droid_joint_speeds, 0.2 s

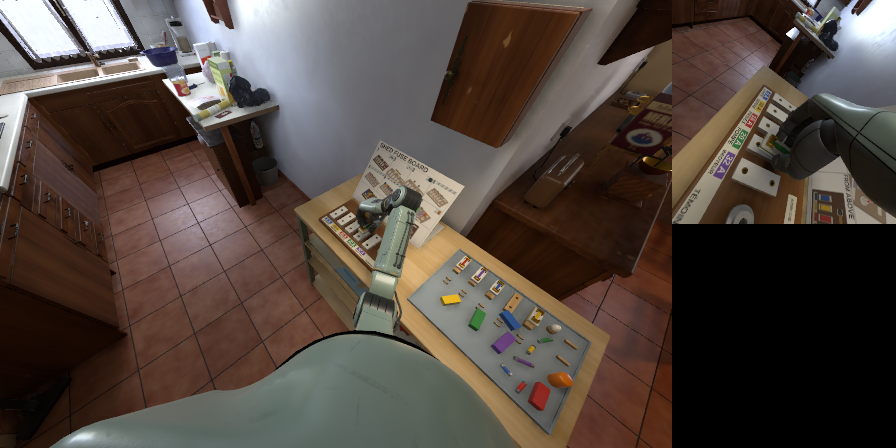R joints 2 31 87 30 -94 -47, 699 89 917, 0 0 -100, 60 80 0, 22, tips 19 35 148, 30 76 149, 8 76 150, -14 51 67. Torso joints 637. Base. Camera 103 24 1614, 62 21 -76, 32 -95 0

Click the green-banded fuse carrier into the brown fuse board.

[-0.07, 0.07, -0.31, 0.12, 0.09, -0.29, 0.94, 0.000, 0.000, 0.000, 0.000, 0.000, 0.000, 0.001, -0.005, -0.005, 0.000, 0.000, 0.000, 0.000, 0.000, 0.000, 0.00]
